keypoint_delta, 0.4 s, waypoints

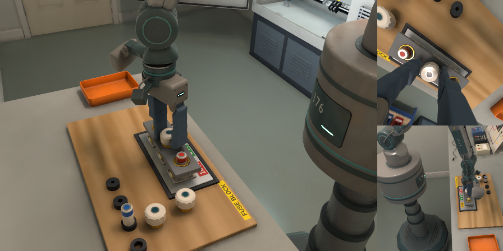R -55 490 630, 0 100 0, -70 0 72, 43. Camera 566, 0 60 80, 100 0 0

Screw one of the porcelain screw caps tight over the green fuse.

R494500489519500533483500466
